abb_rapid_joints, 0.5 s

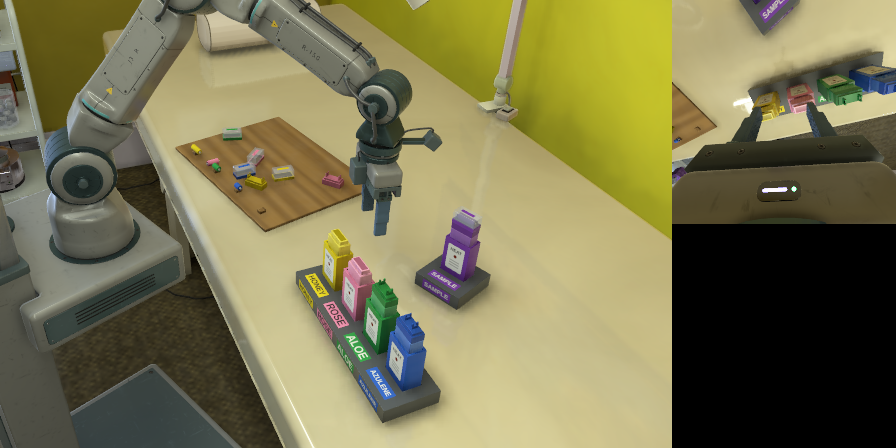R joints 25 31 -40 94 22 64 -40, 370 -422 209, 0 0 -100, -52 -85 0, 64. Torso joints 514. Base. Camera -377 -1025 886, 59 55 -59, 70 -71 4
MoveAbsJ [24.8,30.8,-40.3,93.5,21.6,63.5,-39.5], vmax, fine, tool0;
g_MoveTo 63.9;
Set_torso [513.8];
Set_base [0.0,0.0,0.0];

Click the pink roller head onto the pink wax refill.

MoveAbsJ [8.4,29.1,-41.5,100.3,22.2,58.8,-13.8], vmax, fine, tool0;
g_MoveTo 39.9;
